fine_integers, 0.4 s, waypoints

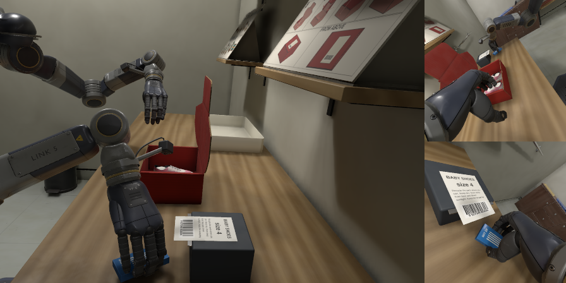R 543 -321 835, 0 0 -100, 55 -83 0, 40, tips 15 19 124, 21 74 125, 4 74 125, -13 73 121, -27 70 109. L 480 196 962, -5 -19 -98, -23 96 -17, 69, tips 15 -5 124, 21 -89 126, 4 -89 125, -12 -89 122, -27 -88 110. Base. Camera 599 -745 1193, 11 95 -30, 99 -9 9
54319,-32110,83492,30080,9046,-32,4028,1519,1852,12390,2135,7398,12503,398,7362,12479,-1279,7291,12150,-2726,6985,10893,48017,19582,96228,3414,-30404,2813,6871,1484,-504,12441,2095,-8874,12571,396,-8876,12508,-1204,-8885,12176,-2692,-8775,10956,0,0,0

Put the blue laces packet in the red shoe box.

54312,-32094,91159,30034,9170,-34,2531,1463,2881,12204,2127,6824,12412,404,7000,12390,-1256,7135,12189,-2729,6966,10891,48021,19570,96230,3415,-30398,2801,6913,1504,-555,12430,2096,-8855,12572,401,-8960,12493,-1200,-8897,12173,-2780,-9138,10819,1,-5,1
